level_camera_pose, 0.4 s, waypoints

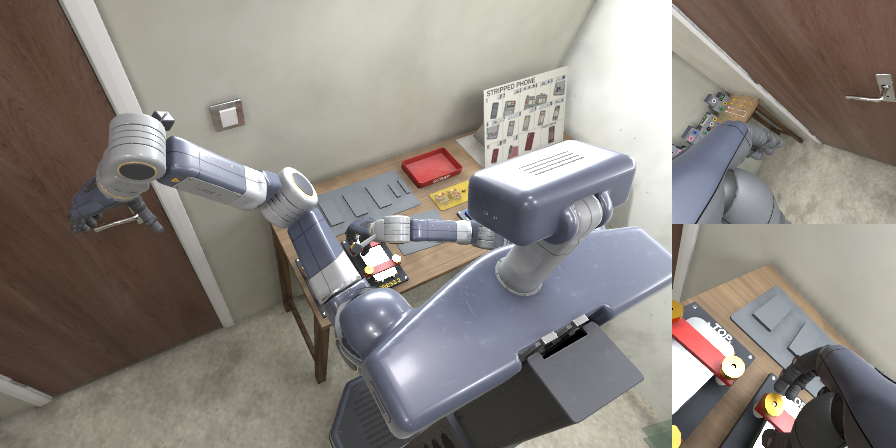R 107 983 653, 0 100 0, -57 0 82, 38, tips 15 20 125, 24 73 126, 6 74 125, -10 41 66, -22 39 60. L -348 552 408, 0 100 0, 98 0 -18, 96, tips 15 12 123, 21 -106 124, 4 -106 125, -13 -107 122, -28 -104 102. Base. Camera 1919, 3 80 60, 100 -4 0
R527746413500600500443500582038t500500500i500500500m500500500r500500500l500500500 L413638352500600500598500482096t500500500i500500500m500500500r500500500l500500500 B500500500

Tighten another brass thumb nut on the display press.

R529744409500600500405500531038r499500499
